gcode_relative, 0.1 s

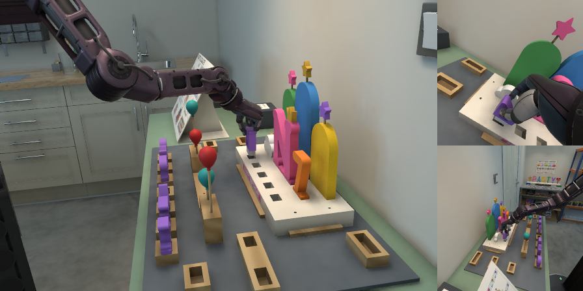R 553 -271 121, 14 22 -97, 89 -45 3, 8, tips 13 25 104, 13 52 105, 6 38 52, -9 36 47, -18 35 42. Base. Camera -62 -1059 463, 51 79 -36, 83 -56 -6

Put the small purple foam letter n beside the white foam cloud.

G91 G1 X-0.3 Y0.8 Z-2.9 A0.0 B0.0 C0.0 S0.0
